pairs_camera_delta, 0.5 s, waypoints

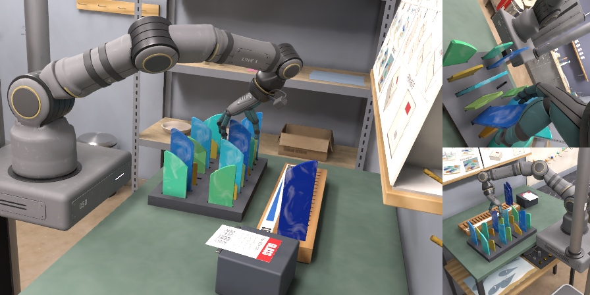R 47 -31 1154, 6 83 55, -99 -1 12, 65, tips 13 1 105, 17 78 106, 3 78 105. Base. Camera 498, 8 -94 -34

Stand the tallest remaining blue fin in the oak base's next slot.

position x=+0 y=+0 z=+0 grip=-27 thumb thumb_x=+0 thumb_y=+14 thumb_z=+0 index index_x=+0 index_y=-14 index_z=+0 middle middle_x=+0 middle_y=-14 middle_z=+0 | base forward=+0 left=+0 turn_left=+0.0
